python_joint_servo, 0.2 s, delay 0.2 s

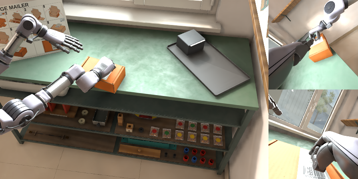R joints 57 -14 34 27 -20 -22, 829 -28 878, 52 37 -77, 79 13 60, 0, tips 21 44 80, 20 48 125, 5 43 74, -11 40 66, -27 37 60. L joints 48 -1 77 31 -89 -36, 686 156 922, 11 -12 -99, -67 72 -17, 29, tips 56 -104 74, 30 -143 97, 5 -154 102, -20 -145 97, -44 -122 85. Torso joints 357. Base. Camera 302 -908 1866, 41 51 -76, 77 -64 -2
right.servo_j([0.990, -0.238, 0.590, 0.478, -0.343, -0.391])
right.gripper.move(0.000)
right.move_thumb(0.021, 0.044, 0.080)
right.move_index(0.020, 0.048, 0.125)
right.move_middle(0.005, 0.043, 0.074)
right.move_ring(-0.011, 0.040, 0.066)
right.move_little(-0.027, 0.037, 0.060)
left.servo_j([0.833, -0.023, 1.350, 0.540, -1.557, -0.636])
left.gripper.move(0.029)
left.move_thumb(0.056, -0.104, 0.074)
left.move_index(0.030, -0.143, 0.097)
left.move_middle(0.005, -0.154, 0.102)
left.move_ring(-0.020, -0.145, 0.097)
left.move_little(-0.044, -0.122, 0.085)
torso.move(0.357)
base.move(0.000, 0.000, 0.000)

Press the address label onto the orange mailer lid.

right.servo_j([0.928, -0.236, 0.795, 0.386, -0.491, -0.303])
right.move_index(0.020, 0.046, 0.125)
right.move_middle(0.005, 0.043, 0.075)
right.move_little(-0.026, 0.037, 0.061)
left.servo_j([0.820, -0.004, 1.458, 0.565, -1.640, -0.595])
left.move_thumb(0.056, -0.103, 0.074)
left.move_middle(0.005, -0.153, 0.102)
left.move_ring(-0.020, -0.144, 0.098)
left.move_little(-0.044, -0.122, 0.086)
